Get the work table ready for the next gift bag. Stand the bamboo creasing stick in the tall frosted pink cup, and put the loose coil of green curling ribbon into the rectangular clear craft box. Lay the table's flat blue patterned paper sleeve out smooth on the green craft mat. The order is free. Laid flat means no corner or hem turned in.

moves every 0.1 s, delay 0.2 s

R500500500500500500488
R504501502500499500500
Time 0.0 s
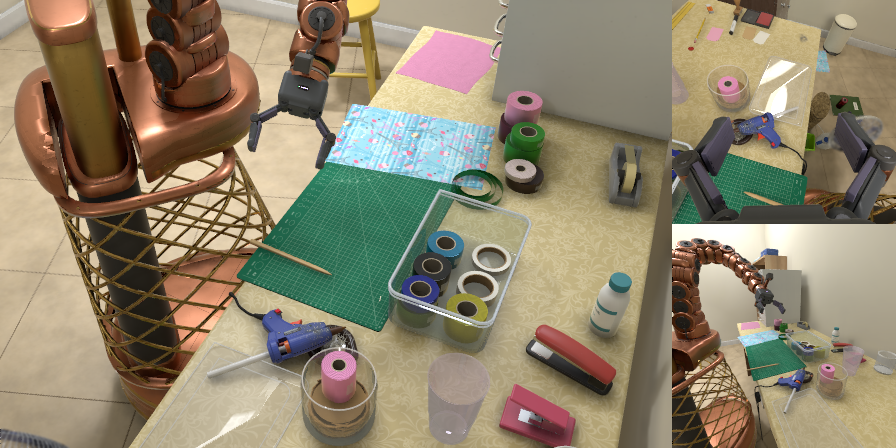C544 R480675471476551417403482517096e491611574

R510503505501496499469
R520507512502491498500
R531511518504487498474
R543514524505483498500
R551517527506480497500
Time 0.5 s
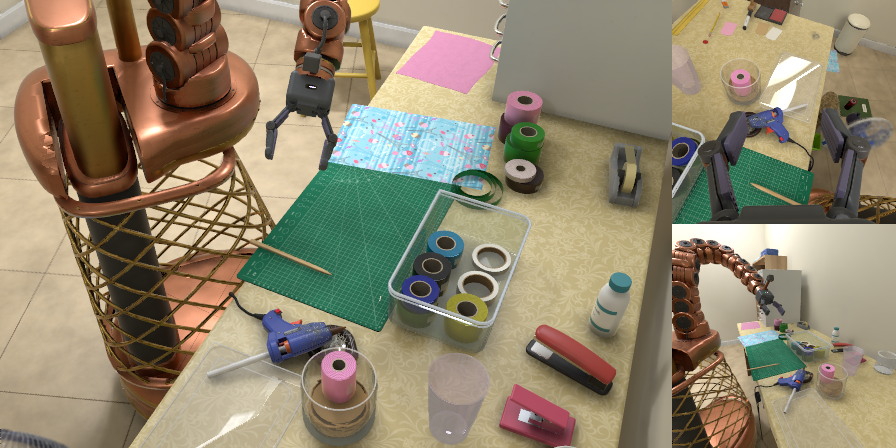C544 R488678475486553417402483506063e490611578

R554518531507478497500
R555519532508478498500
R553520532508478498500
R552521533508477498500
R549523535508477500500
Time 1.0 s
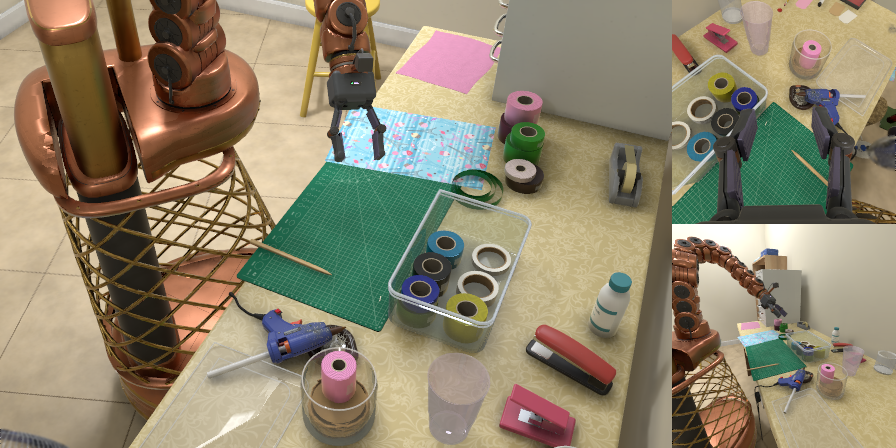C544 R512686490515561422405487472055e490610584

R547526537509477501500
R545528539509476501500
R542530541509475501500
R541531544508475502500e512505489
R539532545508475503500e515505486
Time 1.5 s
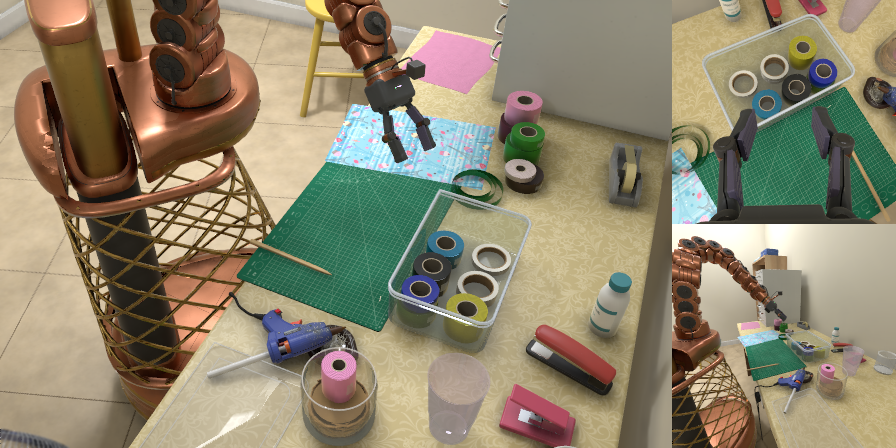C544 R537700509542571443425492435055e493612585

R537532544508475504500e518508484
R535533542508476505500e521511482
R531535536506479504500e522515484
R527537528504483503500e524523488
R520536518503488502500e522529493
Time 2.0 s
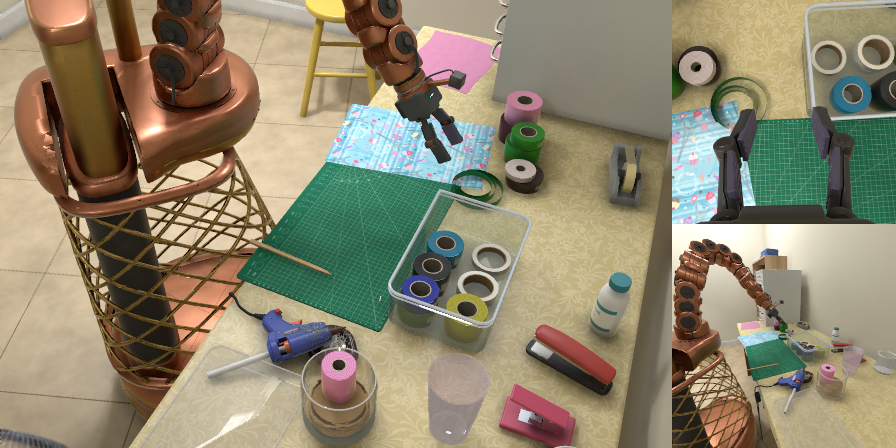C544 R557719534554580475462497408055e505619579

R513535508503494501500
R508528502502497500500
R505519500
R502510499
R501504499
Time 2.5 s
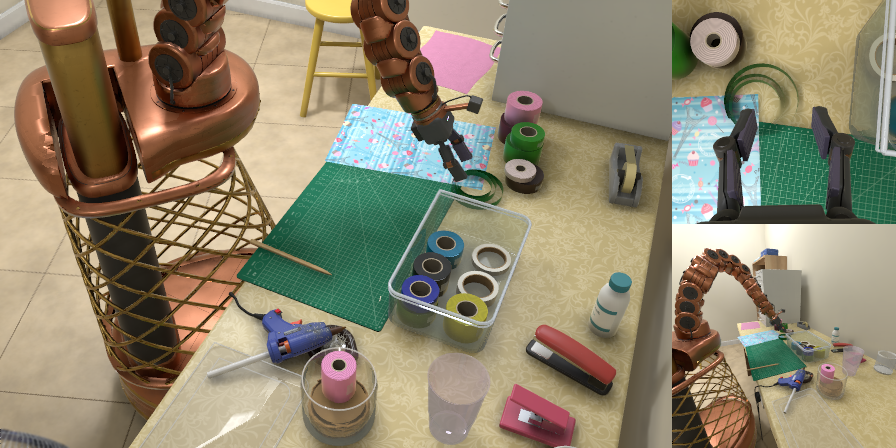C544 R564734539554582484472500404055e512631578

hold
hold
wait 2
R502503499
R504508497
R508515493
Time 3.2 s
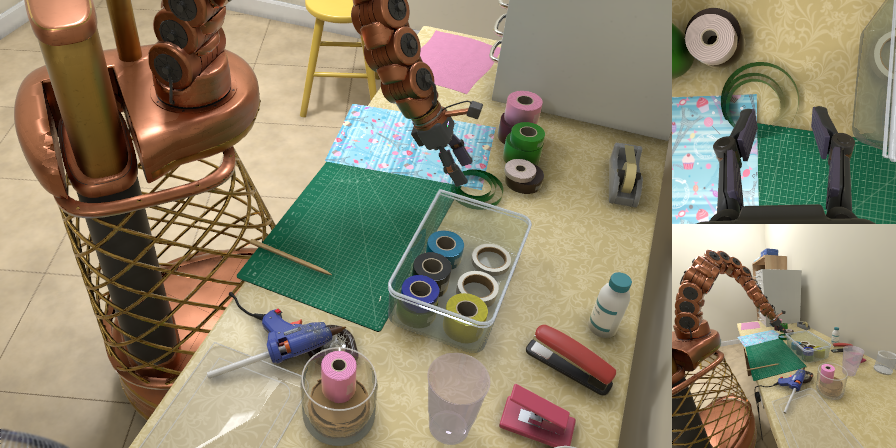C544 R564736538555582484472500404055e513634578

R510520491
R511523491
R510522493500500499500
R507518495
R503514497
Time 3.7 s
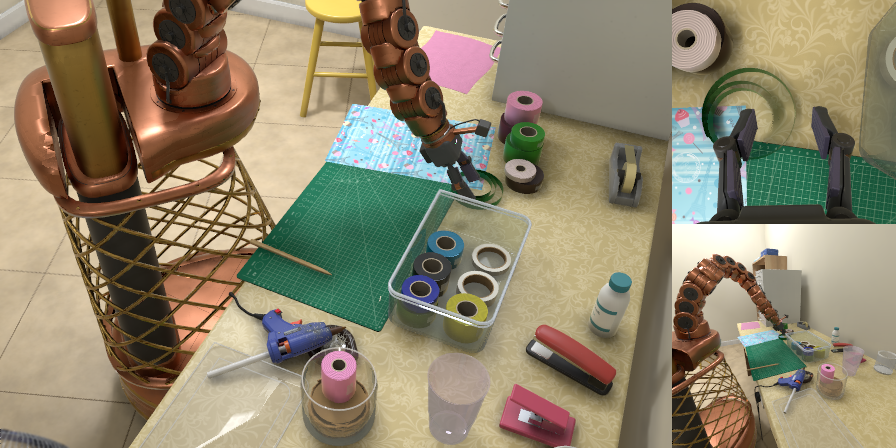C544 R570745535555582484473500404055e517642574

R501510499
R501506499
hold
hold
hold
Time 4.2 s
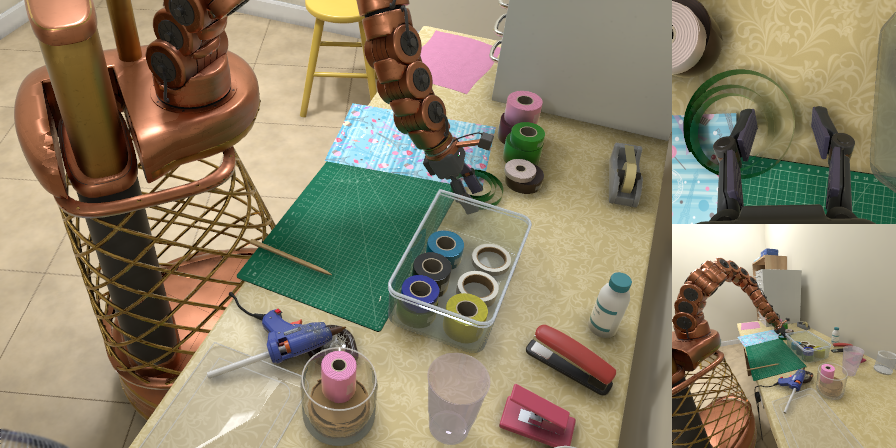C544 R571751534555582484472500404055e519649572

R500500500500500500460
R500500500500500500460
R500500500500500500460
R500500500500500500460
R500500500500500500460
R500500500500500500465
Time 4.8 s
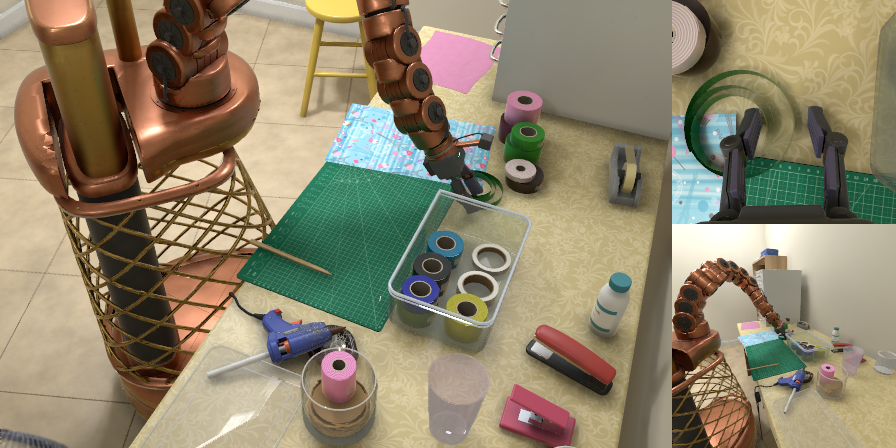C544 R571751534555582484472500404043e519649572

hold
hold
hold
hold
hold
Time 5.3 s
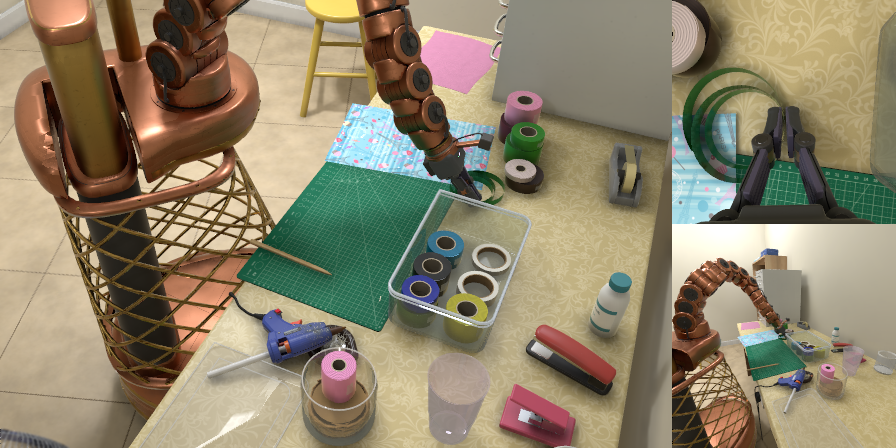C544 R571751534555582484472500404001e519649572

hold
hold
hold
R500494500
R500488500
R500478501
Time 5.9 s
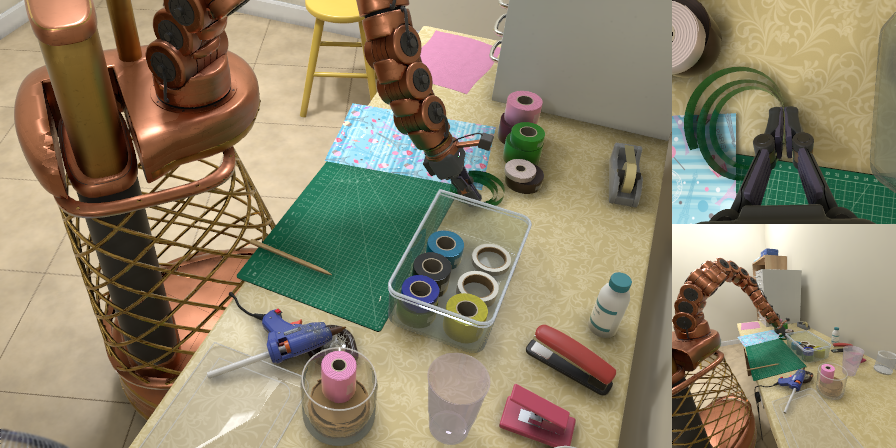C544 R571751534555582484472500404001e519649572

R500469501
R499458499e493455491
R499453497e489449483
R498455492500501501500e487451475
R498460486e484456466
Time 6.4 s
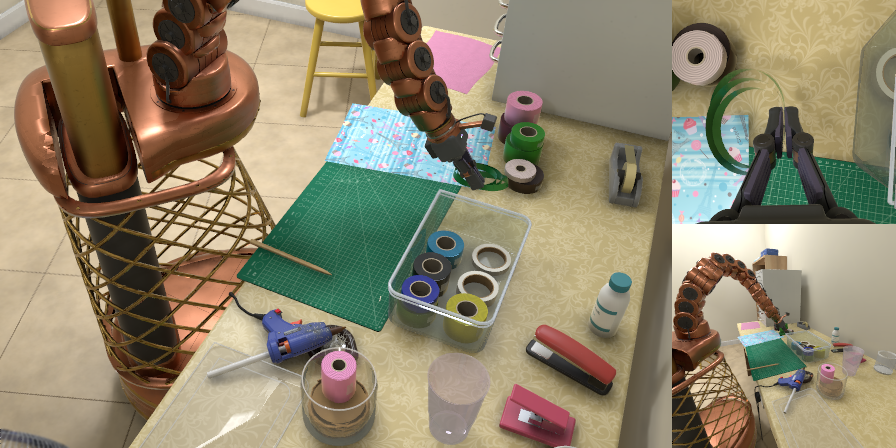C544 R571735534556582484472500404001e515630569

R496470481500502501500e485466462
R495481478500502502500e487478463
R495486477501502502500e486484462
R494487476500502501500e484488459
R494489477500502501500
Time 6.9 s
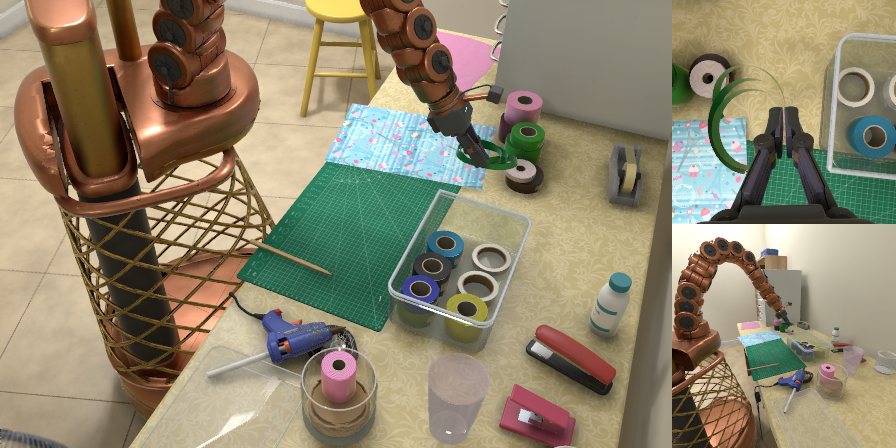C544 R569719526554583483470500405001e509616555

R494492477500503502500
R495492476
R494491470500503501500e478502464
R492491461500504502500e476505461
R490494455501504502500e477509462
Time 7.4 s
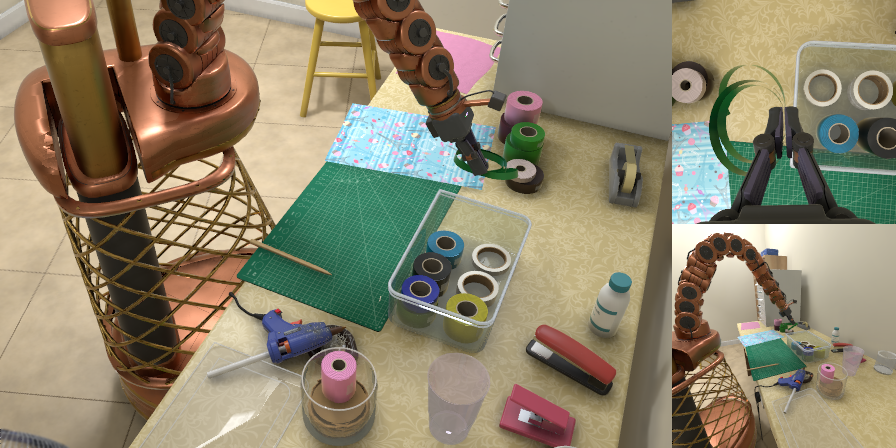C544 R566714514551584482467500406001e500612533

R490497453500504502500e480512468
R490499455500504502500
R491500461500505502500
R494500470
R497500479499502501500
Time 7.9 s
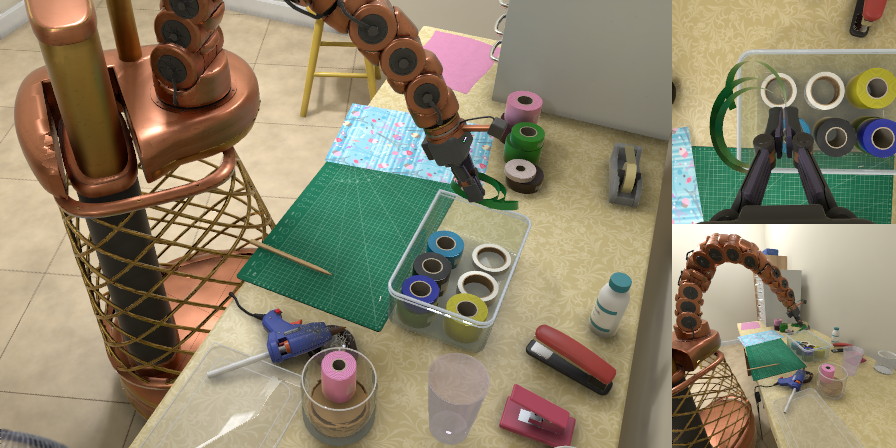C544 R561712492546587481461501408001e487619513

R499498488
hold
hold
R501500500
R500500500500501500500
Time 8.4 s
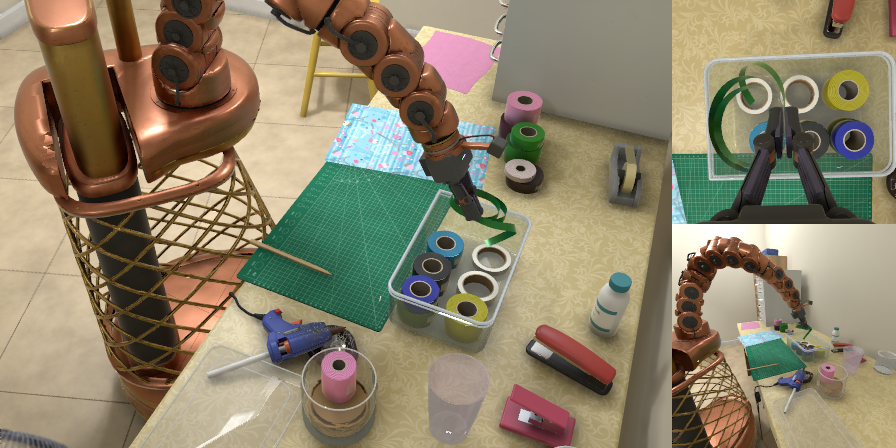C544 R559712482544587480458500409001e485622509

hold
hold
hold
hold
hold
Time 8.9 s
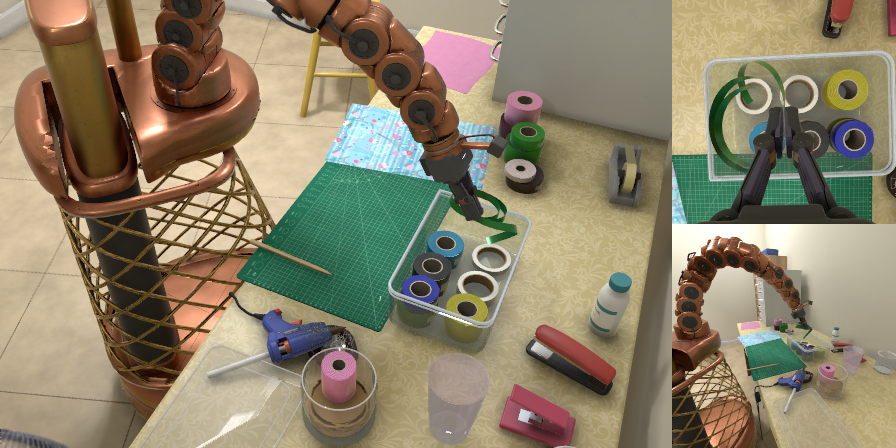C544 R559713482544587479457500410001e485621509

hold
hold
hold
hold
hold
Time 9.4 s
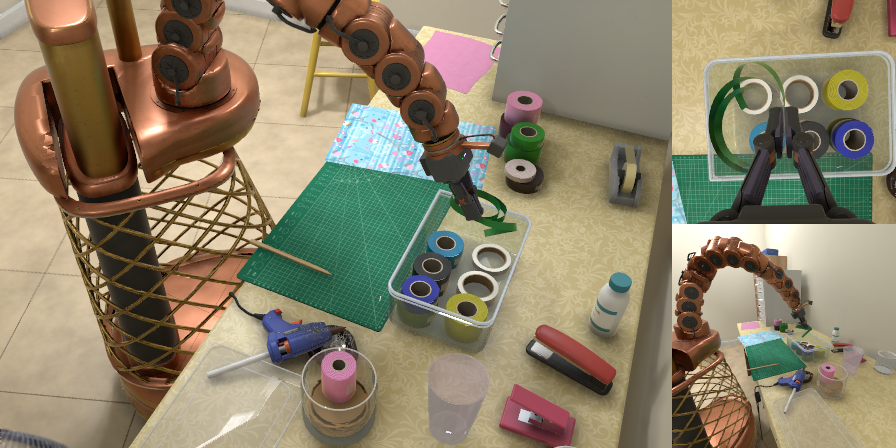C544 R559712482544587479457500410001e485621509

hold
hold
hold
hold
hold
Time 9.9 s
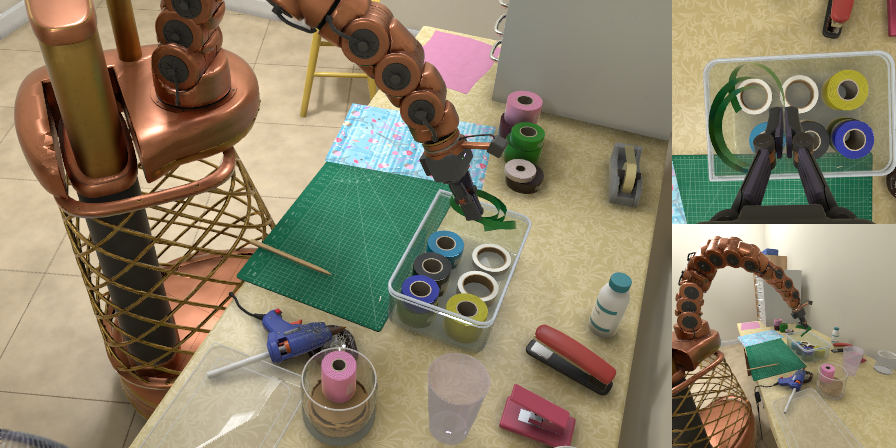C544 R559712482544587479457500410001e485621509

hold
hold
hold
hold
hold
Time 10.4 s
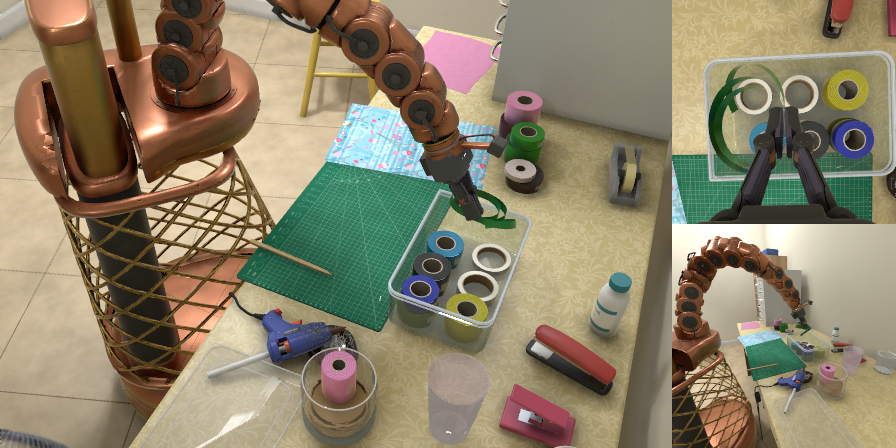C544 R559712482544587479457500410001e485621509

hold
hold
hold
hold
hold
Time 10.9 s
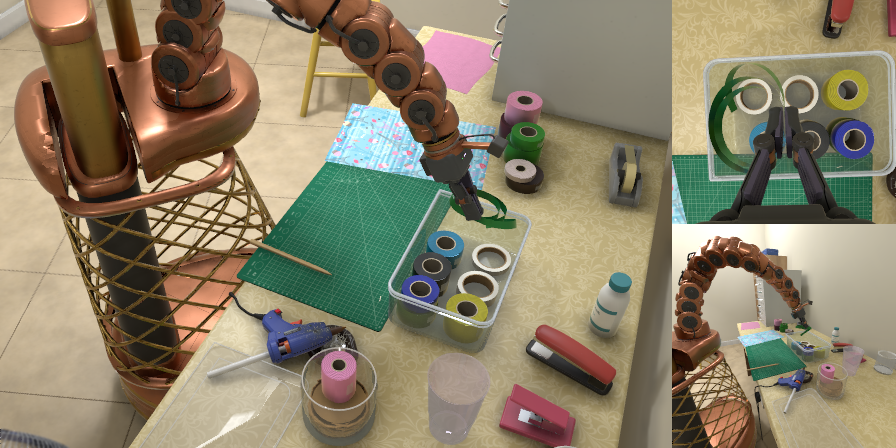C544 R559712482544587479457500410001e485621509

hold
hold
hold
hold
hold
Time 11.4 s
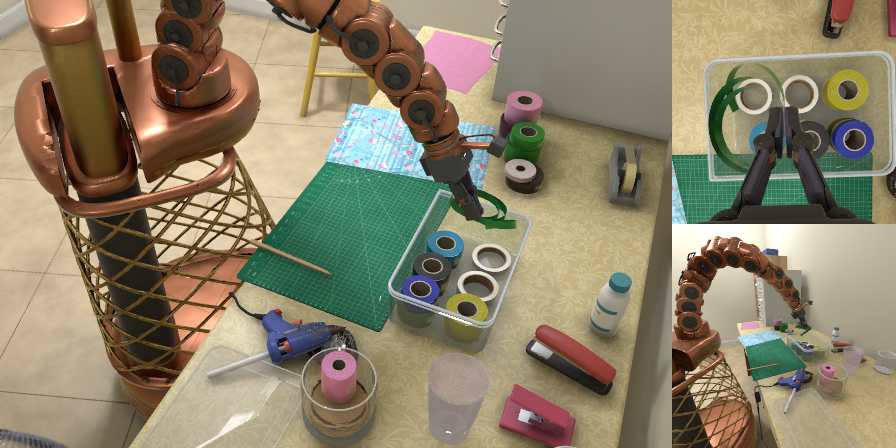C544 R559712482544587479457500410001e485621509

R501505500
R501511500
R501521500
R500530500
R500536500
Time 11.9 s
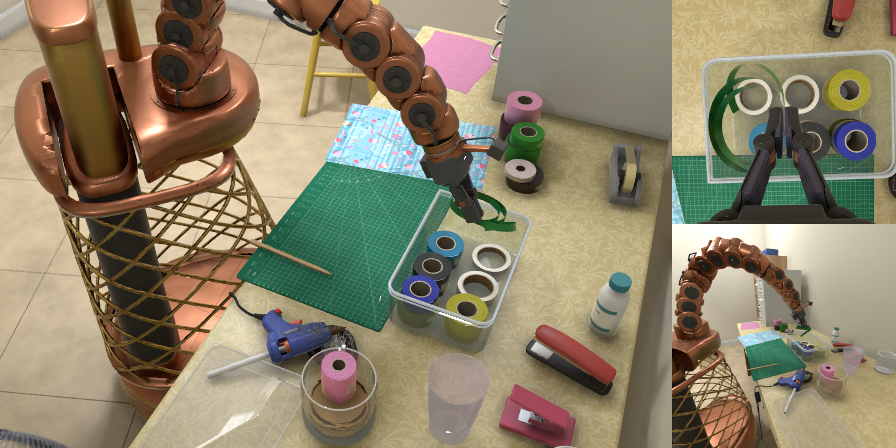C544 R559715482544588479457500410001e486623509

R500537500500499500500
R500534499
R500531499
R500523499
R500517499
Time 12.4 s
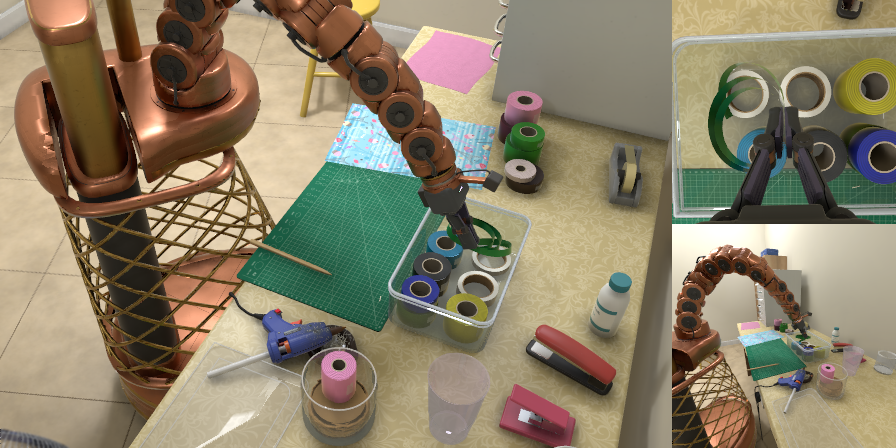C544 R560732482544588480458500409001e492633507

R499511498
R500506499500500500540
hold
hold
hold
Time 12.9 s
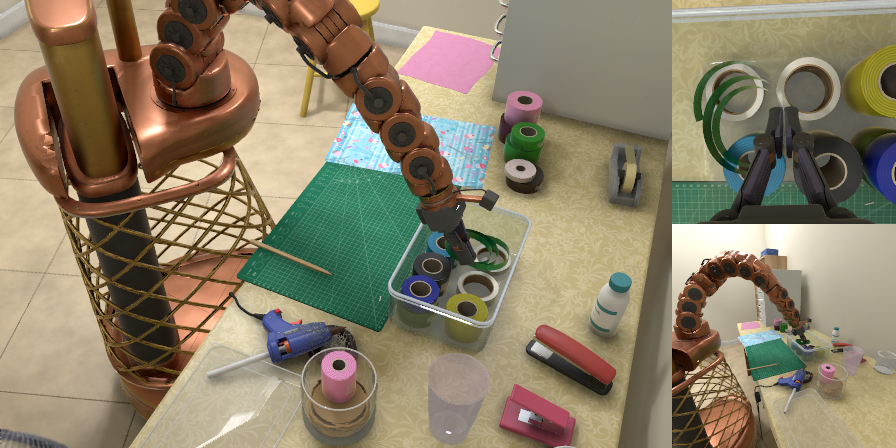C544 R560741482544588480458500409002e496638506

hold
hold
hold
hold
hold
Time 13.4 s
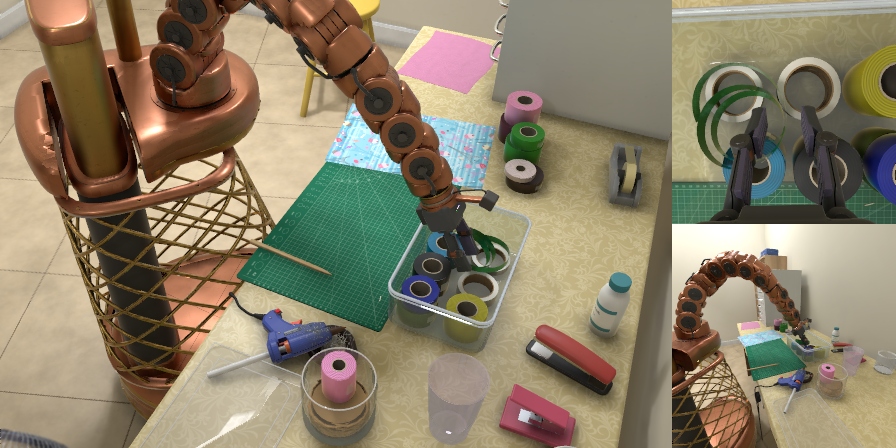C544 R560741482544588480458500409039e496638506

hold
R499494500
R498486501
R497473502
R494464503500500500497
R487457504499500498500
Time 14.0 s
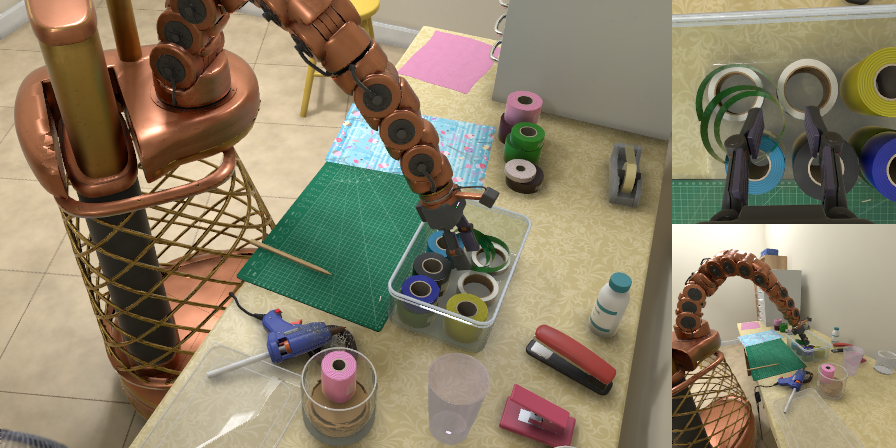C544 R559738482544587480458500409041e495636506

R482456505498500497495e469465504
R478466504498501496500e469472503
R479475503499501495500e472478503
R477483503499500496500e473484502
R476484505499500496500e463492497
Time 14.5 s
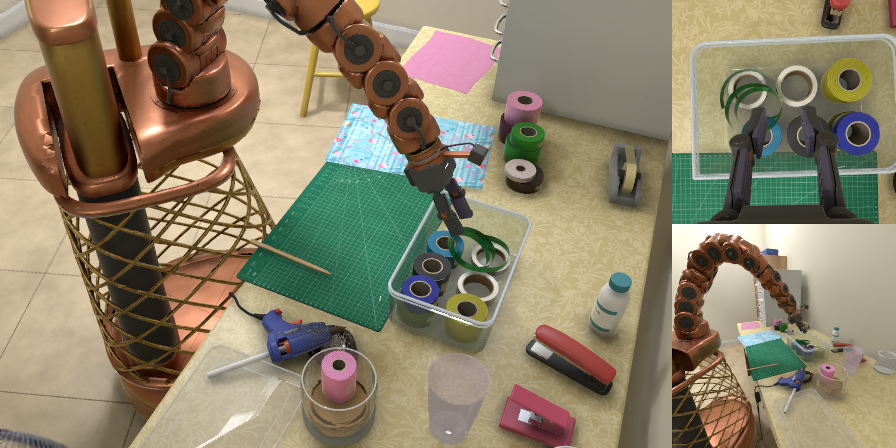C544 R553717483548584476457499410035e483619508

R473483506498500495500e450499493
R470482507498500494500e445501494
R467480506498501494500e446500498
R460477505499501495500e445491505
R453471505499501497500e446480514
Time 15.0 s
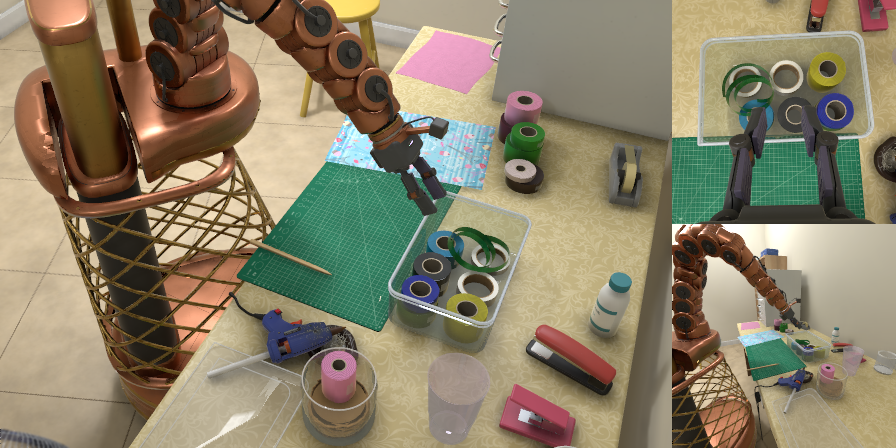C544 R539707485556578472456499410035e460616507

R450470507500501499500
R451470506
R456475506502501502500
R461479504
R465481504502500502500
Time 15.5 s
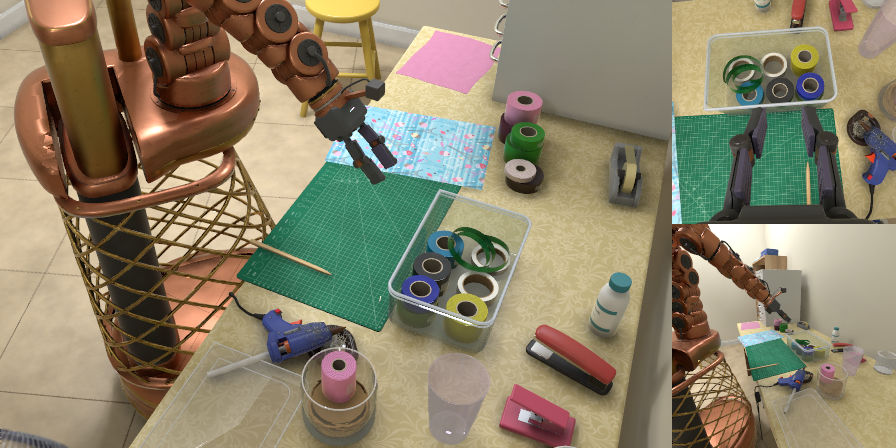C544 R516691488561573468454499411035e432606515

R462482507503500503500e514463549
R459483511504501505500e512470550
R455485513505501507500
R453487515506501508500
R453488517506501509500
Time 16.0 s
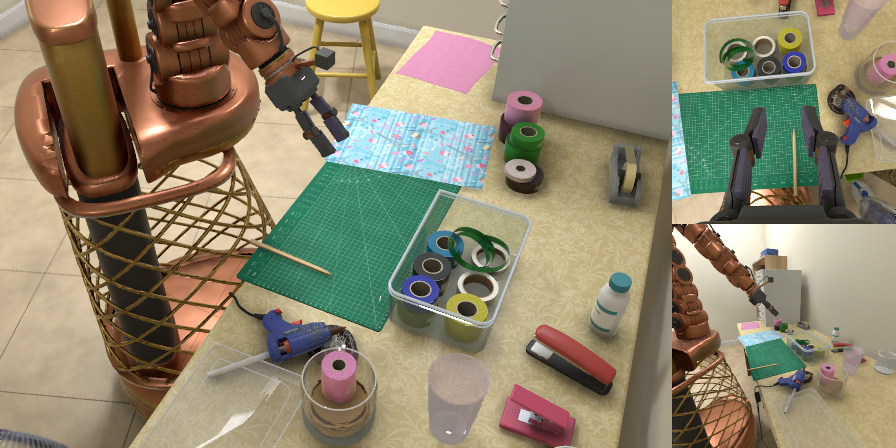C544 R496680491557576468452499412035e433586539

R455489518507500510500
R457490517507500511500
R466493513506500509500
R478495509505500506500
R489498504
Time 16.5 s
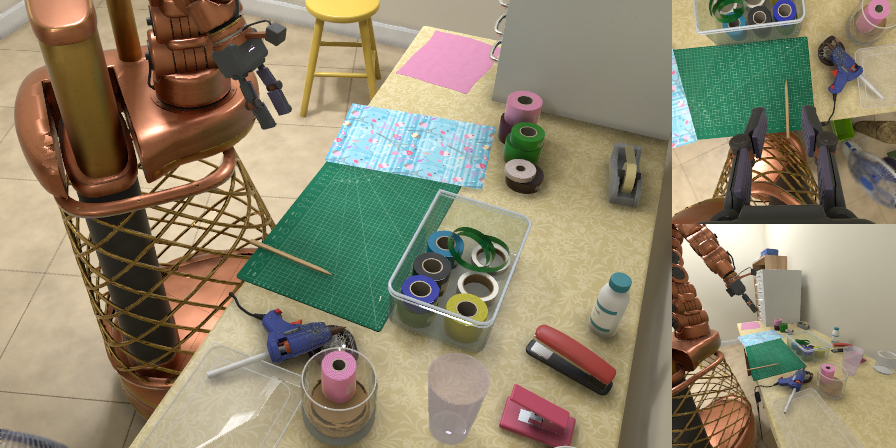C544 R472673499543586474451499413035e441580562

hold
hold
hold
R500500500
hold
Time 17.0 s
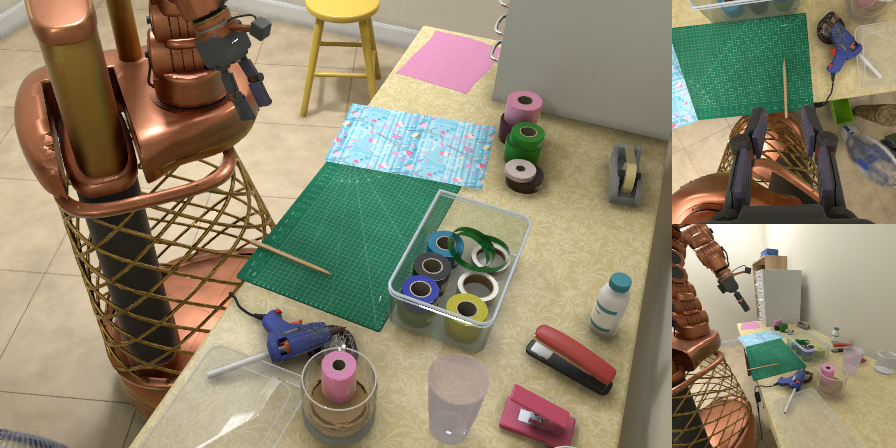C544 R466671502539590478450500413035e444580564

R500503500
R500507500e499506499
R500512500e499512501
R500515500e500517502
R500519500e500519501
R500522500e499521499
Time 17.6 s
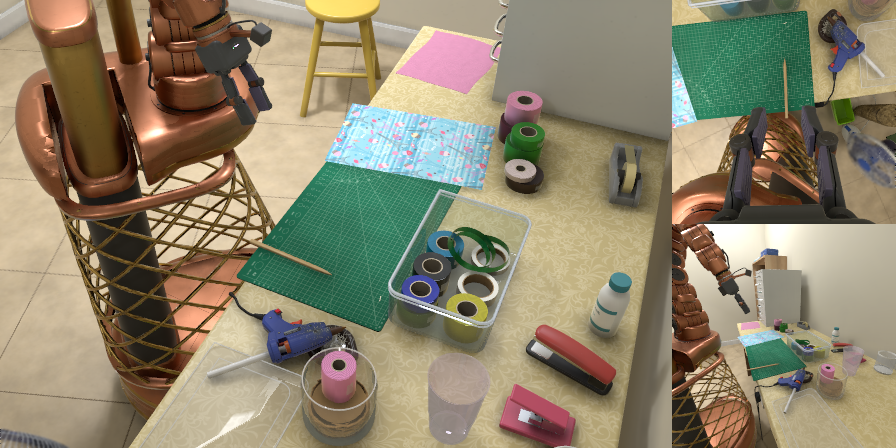C544 R466674502539590478451500413035e444582564

R500526500e498522497
R500525500e499522498
R500522500e500521500
R500519500e501520501
R500518499e501520501
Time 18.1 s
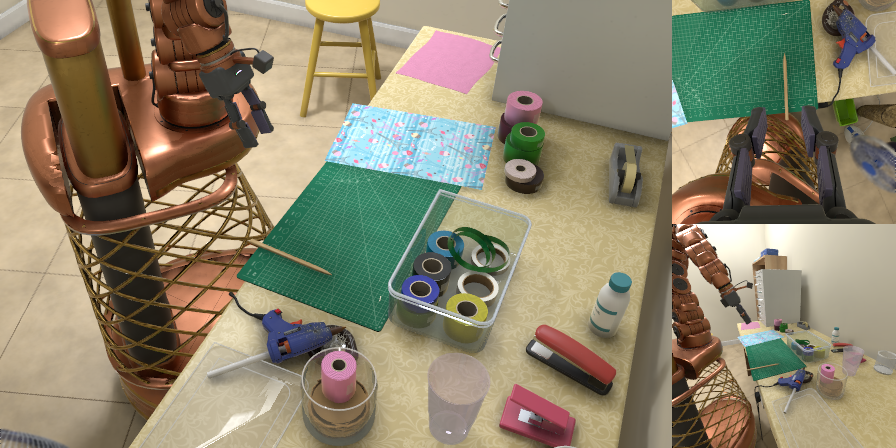C544 R466687502539590478451500413035e443593563

R500520499e500521500
R500522500e500522500
R500522500e500522500
R500522500e500521500
R500520500e500520501
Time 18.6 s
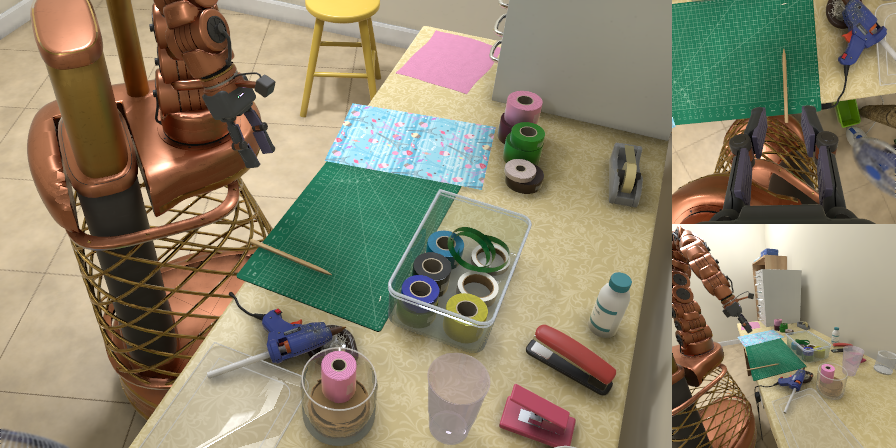C544 R466698502539590478451500413035e444604563

R500520500e499520500
R500520500e500521501
R500522500e500522500
R500521500e500522501
R500522500e500522500
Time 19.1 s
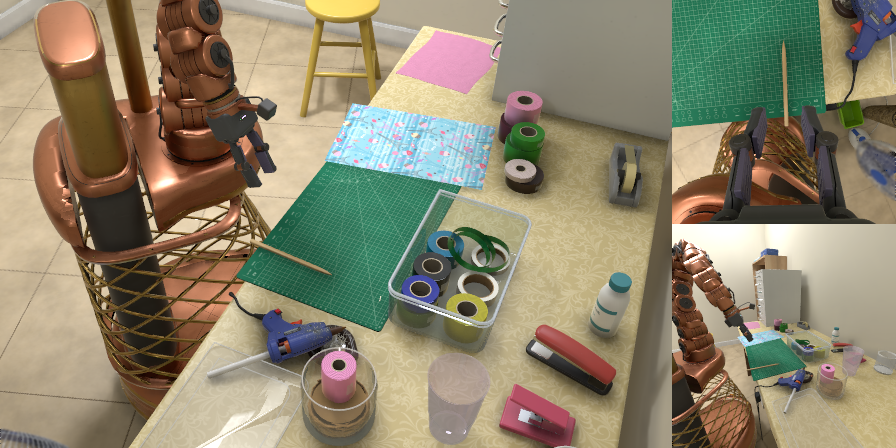C544 R466709502539590478451500413035e443615563

R500521500e501521501
R500521500e500520500
R500520500e500520500
R500519500e500520501
R500519500e500520501
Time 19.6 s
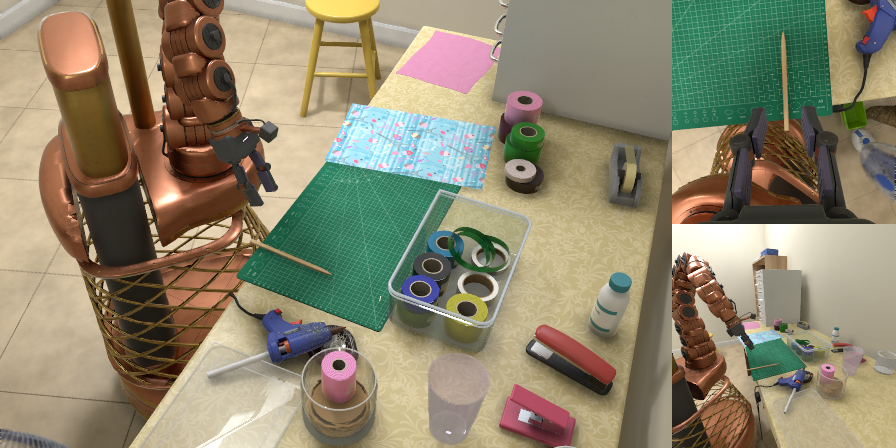C544 R466720502539590478451500413035e444627563

R500520500e500520500
R500520500e500520500
R500520500e500520500
R500521500e500520500
R500520500e500520500
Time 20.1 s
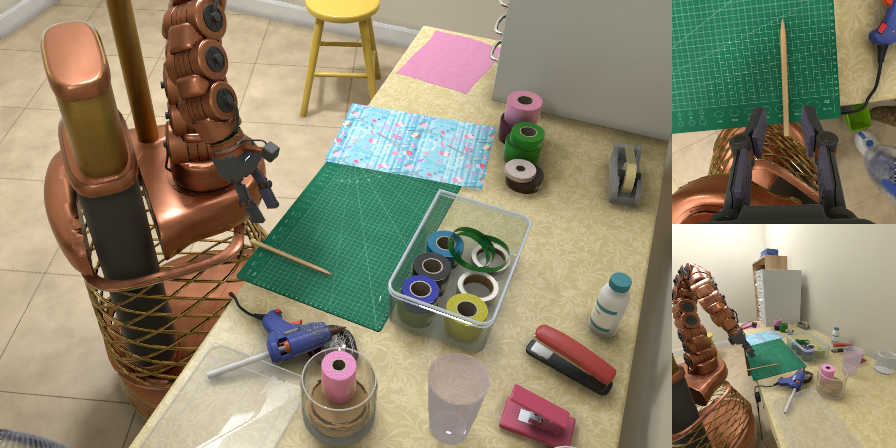C544 R466730502539590478451500413035e444637563

R500520500e500520500
R500520500e500520500
R500518500e500520501
R500514500e502519504
R500510500e502515503
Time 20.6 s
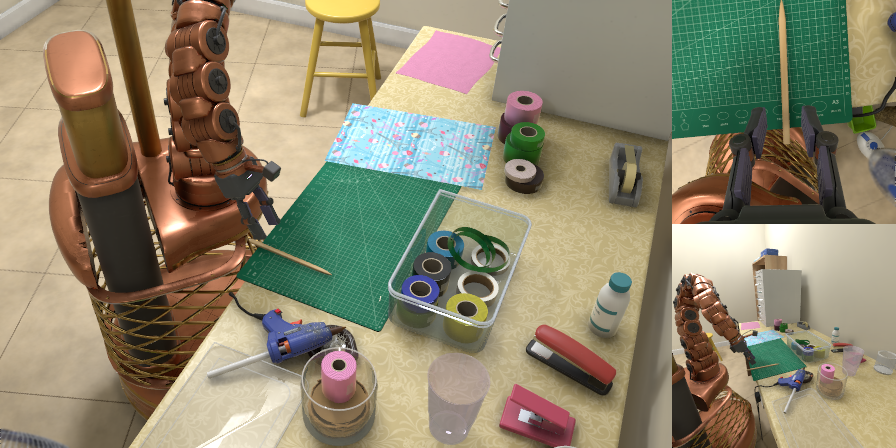C544 R466741502539590478451500413035e444648563

R500507500e501509501
Re500503499
hold
hold
hold
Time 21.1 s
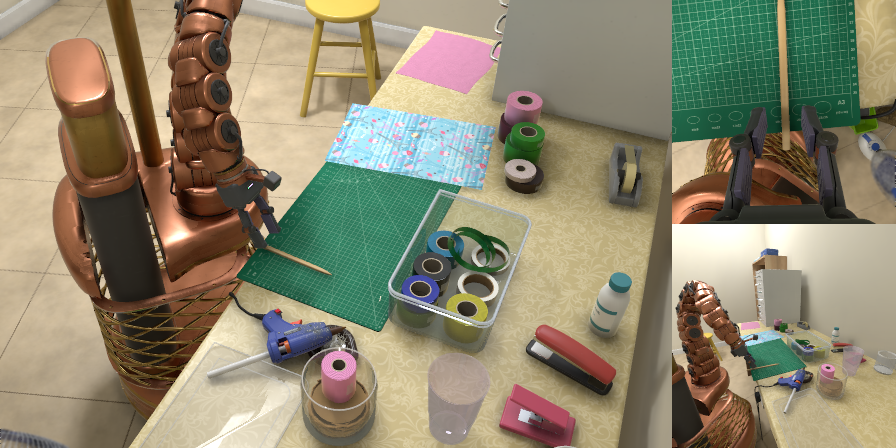C544 R466746502539590478451500413035e444654564

hold
R500503499
R500507499500500501500
R500510499
R500510499
R500508499
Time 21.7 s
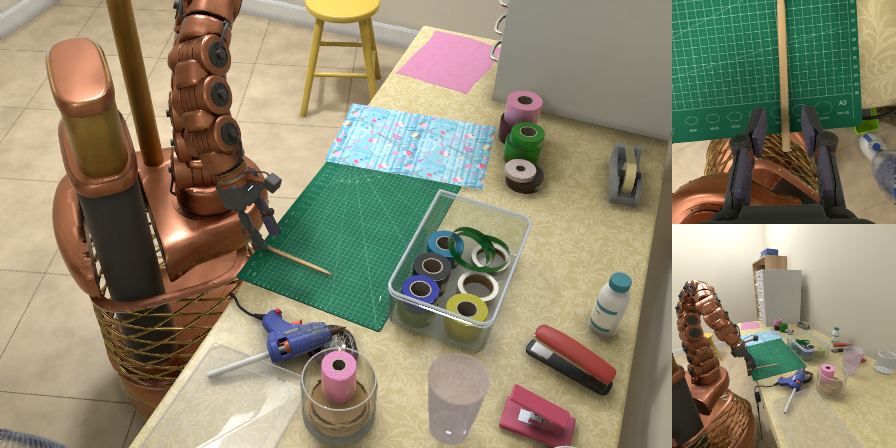C544 R466747502538590478451500413035e444654563

R501505500
hold
R500501500
R500500500501500500465
R500500500
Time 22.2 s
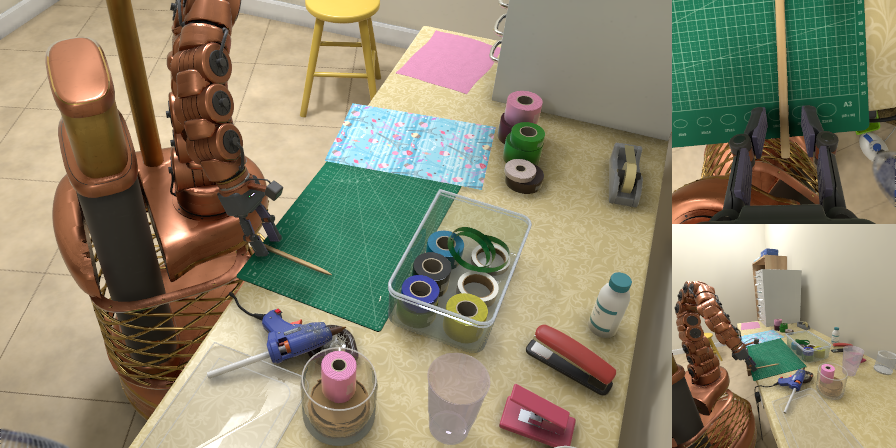C544 R466751501538590478451500413035e443655561

R500500500500500500500
hold
hold
hold
hold
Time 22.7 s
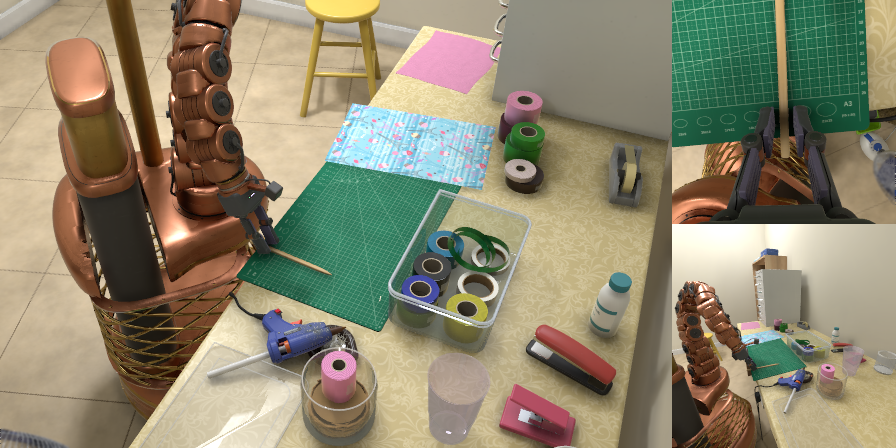C544 R466751501538590479451500413015e443655561

hold
hold
hold
R500499500
R500496500e498495500
R500492500e497491499
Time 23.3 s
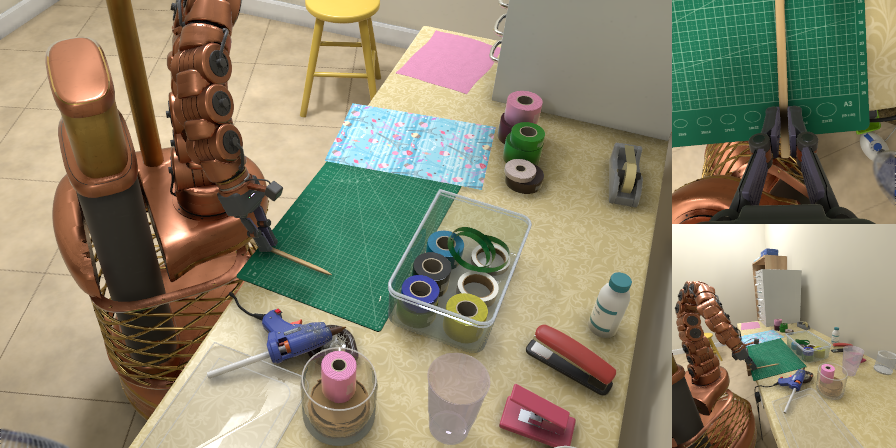C544 R466751501538590479451500413007e444655561

R500487500e498486499
R500483500e500482500
R500478500e500479500
R500475500e502478502
R500473500e502478503
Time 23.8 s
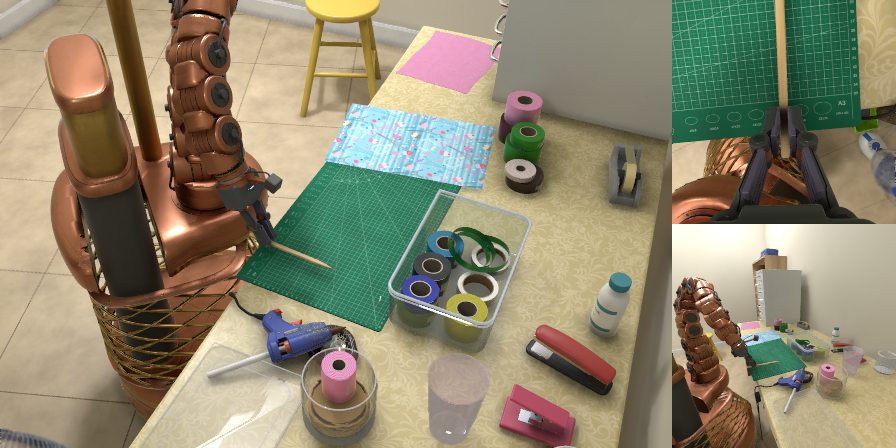C544 R466744501538590479451500413007e443648561

R500476500e501478502
R500479500e500479499
R500480500e500479499
R500479500e500479500
R500479500e500479500
